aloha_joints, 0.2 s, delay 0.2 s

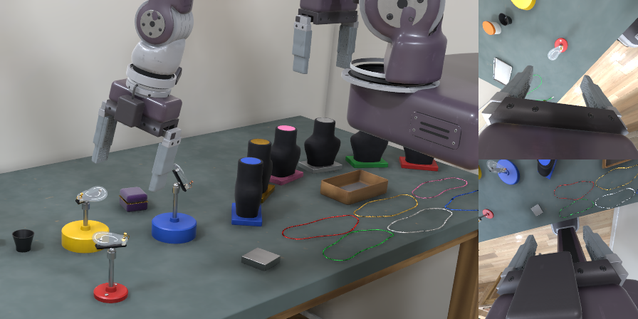R joints -37 23 8 113 0 36 37, 349 30 347, 0 0 -100, 0 -100 0, 94. L joints 43 37 12 123 -14 -4 85, 326 430 227, 16 13 -98, -90 -39 -20, 94. Torso joints 882. Camera -622 1009 624, 73 -60 -32, -62 -78 7
[0.746, 0.648, 0.213, 2.138, -0.237, -0.064, 1.476, 1.00, -0.647, 0.405, 0.137, 1.973, 0.000, 0.627, 0.647, 1.00, 0.882]

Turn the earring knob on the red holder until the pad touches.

[0.762, 0.832, 0.198, 2.118, -0.320, -0.287, 2.130, 1.00, -0.647, 0.396, 0.161, 1.961, 0.000, 0.625, 0.647, 1.00, 0.884]
